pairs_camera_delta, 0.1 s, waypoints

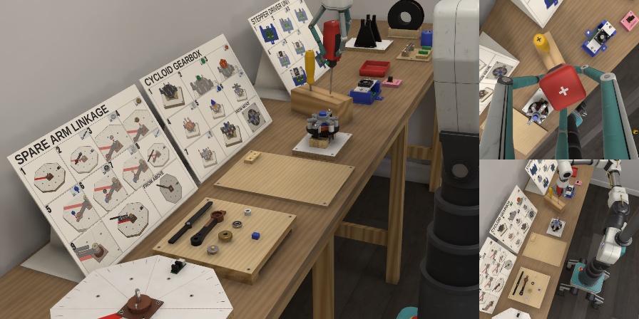R 270 -305 1857, 2 80 59, 96 15 -25, 38, tips 0 -27 197, 36 6 200, 1 12 195. Camera 770, -6 -89 -44

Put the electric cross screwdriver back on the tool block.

position x=-1 y=+4 z=-5 rotation rx=+0.5 ry=+0.0 rz=+0.1 grip=-15 thumb thumb_x=-1 thumb_y=+34 thumb_z=-12 index index_x=-55 index_y=-28 index_z=-26 middle middle_x=+23 middle_y=-22 middle_z=-15
